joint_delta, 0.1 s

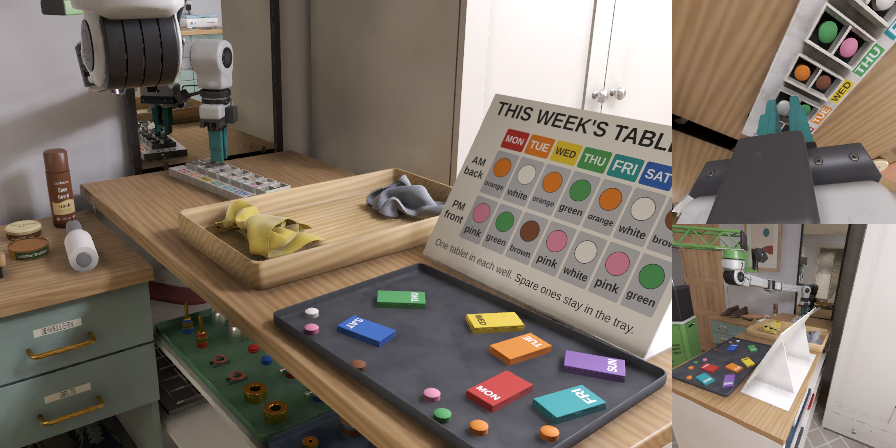R joints -59 79 85 50 -78 -87 79, 873 321 57, 0 0 -100, -94 -35 0, 16. Torso joints 446. Base. Camera -364 -707 464, 81 47 -34, 50 -87 0

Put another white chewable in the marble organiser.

R499497501499502503502484 B500500500
